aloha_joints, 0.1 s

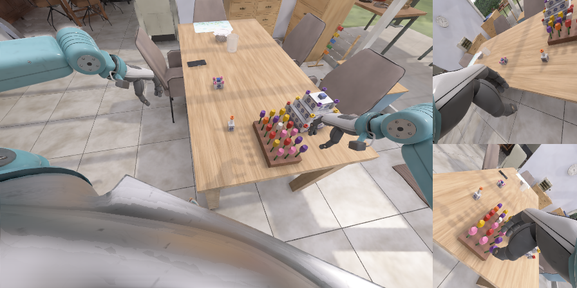R joints 45 42 -37 108 54 -76 8, 502 -193 261, 0 0 -100, 82 57 0, 42, tips 15 18 124, 21 75 125, 4 75 125. L joints 52 93 -52 123 71 -52 32, 418 402 318, 0 0 -100, -99 10 0, 41, tips 15 -19 124, 21 -75 126, 4 -75 125. Torso joints 389. Base. Head 22 57. Camera 107 28 671, 50 20 -84, 37 -93 0
[0.906, 1.621, -0.912, 2.144, 1.232, -0.913, 0.556, 0.43, 0.015, -0.019, 0.124, 0.021, -0.075, 0.126, 0.004, -0.075, 0.125, 0.777, 0.728, -0.647, 1.886, 0.940, -1.321, 0.140, 0.43, 0.015, 0.018, 0.124, 0.021, 0.075, 0.125, 0.004, 0.075, 0.125, 0.389, 0.000, 0.000, 0.000, 0.379, 0.999]

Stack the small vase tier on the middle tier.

[0.907, 1.615, -0.910, 2.141, 1.230, -0.920, 0.556, 0.44, 0.015, -0.019, 0.124, 0.021, -0.076, 0.126, 0.004, -0.076, 0.125, 0.778, 0.727, -0.646, 1.879, 0.943, -1.319, 0.136, 0.43, 0.015, 0.018, 0.125, 0.021, 0.075, 0.125, 0.004, 0.075, 0.125, 0.389, -0.004, 0.004, 0.000, 0.377, 0.999]
